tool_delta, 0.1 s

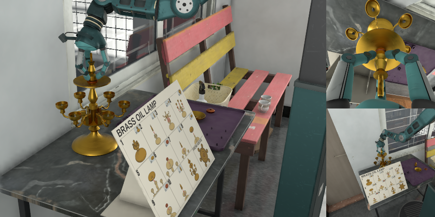R -223 452 1312, 0 100 0, 60 0 80, 23, tips 0 -20 151, 17 10 151, -17 10 150. Base. Camera 718, 1 40 92, 100 -3 0

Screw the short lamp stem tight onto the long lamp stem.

R500500499500500524484t500521488i474485482m524486484 B500500500
